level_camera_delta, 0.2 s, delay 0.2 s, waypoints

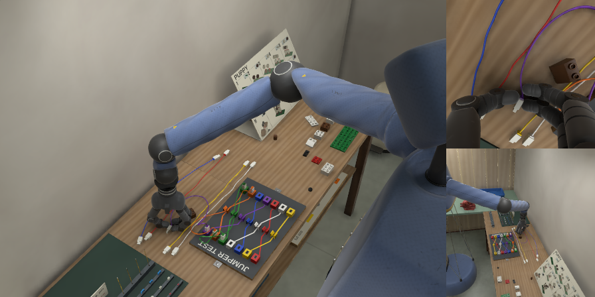R -194 1445 1109, -1 100 -5, 100 1 0, 3, tips 0 -14 157, 15 12 158, -15 12 159. Base. Camera 1445, -1 69 72, 100 1 0

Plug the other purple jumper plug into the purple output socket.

R500470500501500501497t500505498i500498500m500494498 B500501500
